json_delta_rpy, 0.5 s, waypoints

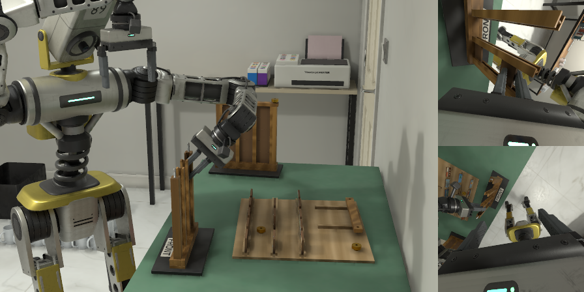R 340 31 489, 0 0 -100, 0 -100 0, 110. L 308 208 211, -47 -52 -71, -48 -53 70, 18. Base. Camera 1604 -609 762, -78 55 -30, 58 81 -1

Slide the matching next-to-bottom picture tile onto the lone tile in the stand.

{"right": {"position": {"x": -0.2, "y": -0.2, "z": 0.3}}, "left": {"position": {"x": -0.5, "y": -1.3, "z": -74.8}, "rotation": {"roll": -1.2, "pitch": 1.0, "yaw": 0.0}, "grip": 0.15}}
